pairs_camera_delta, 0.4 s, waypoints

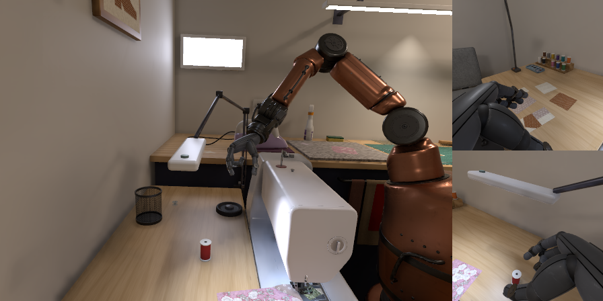R 42 52 668, 5 90 -44, -99 -1 -14, 28, tips 13 11 105, 13 67 105, 5 37 63, -9 34 56. L 350 159 330, -75 60 27, 26 -11 96, 81, tips 13 10 103, 18 -89 104, 3 -89 105, -11 -90 102. Camera 1171, 4 -98 -22

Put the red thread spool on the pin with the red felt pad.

R: position x=+0 y=+4 z=+1 thumb thumb_x=+0 thumb_y=+0 thumb_z=+0 index index_x=+0 index_y=+0 index_z=+0 middle middle_x=+0 middle_y=+0 middle_z=+0 ring ring_x=+0 ring_y=+0 ring_z=+0 | L: position x=+0 y=+4 z=+1
